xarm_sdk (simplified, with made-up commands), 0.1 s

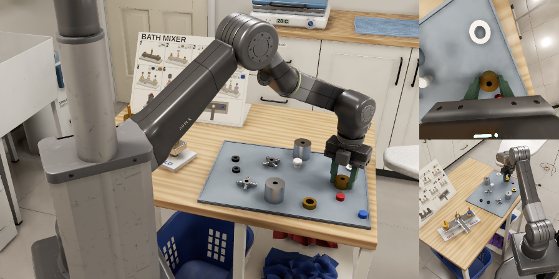R 75 -676 24, 0 0 -100, -88 -48 0, 40. Base. Camera -660 67 737, 78 -36 -51, -42 -91 0
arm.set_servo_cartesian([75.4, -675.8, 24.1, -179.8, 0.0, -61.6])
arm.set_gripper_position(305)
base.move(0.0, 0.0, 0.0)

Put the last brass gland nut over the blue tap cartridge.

arm.set_servo_cartesian([78.2, -673.0, 41.3, -179.7, 0.1, -61.1])
arm.set_gripper_position(233)
base.move(-0.1, 0.2, 0.0)
